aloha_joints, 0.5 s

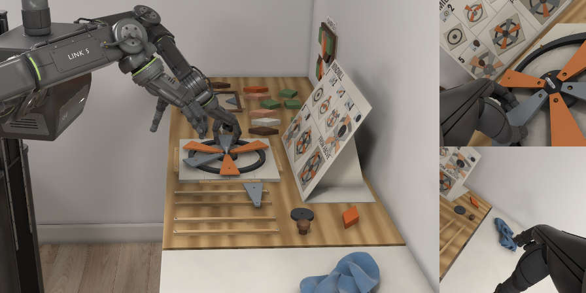R joints 150 71 -126 125 88 -74 52, 451 -278 321, 0 0 -100, 100 0 0, 81, tips 13 -10 103, 18 89 104, 3 90 105, -11 90 102, -24 88 86. L joints 95 76 -124 121 33 -51 81, 463 339 31, 0 2 -100, -98 -18 -1, 30, tips 13 -16 105, 20 -57 106, 5 -60 105, -8 -36 47, -18 -35 43. Torso joints 690. Base. Camera 693 -1381 787, -13 90 -41, 99 15 1
[1.653, 1.329, -2.166, 2.107, 0.569, -0.899, 1.410, 0.37, 0.013, -0.016, 0.105, 0.020, -0.057, 0.106, 0.005, -0.060, 0.105, -0.008, -0.036, 0.047, -0.018, -0.035, 0.043, 2.616, 1.240, -2.206, 2.181, 1.528, -1.286, 0.906, 1.00, 0.013, -0.010, 0.103, 0.018, 0.089, 0.104, 0.003, 0.090, 0.105, -0.011, 0.090, 0.102, -0.024, 0.088, 0.086, 0.690, 0.000, 0.000, 0.000]

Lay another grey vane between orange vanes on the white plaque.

[1.653, 1.329, -2.167, 2.107, 0.570, -0.899, 1.410, 0.47, 0.013, -0.010, 0.105, 0.020, -0.063, 0.106, 0.005, -0.065, 0.106, -0.008, -0.035, 0.047, -0.018, -0.035, 0.043, 2.616, 1.240, -2.206, 2.181, 1.528, -1.286, 0.906, 1.00, 0.013, -0.010, 0.103, 0.018, 0.089, 0.104, 0.003, 0.090, 0.105, -0.011, 0.090, 0.102, -0.024, 0.088, 0.086, 0.690, 0.000, 0.000, 0.000]
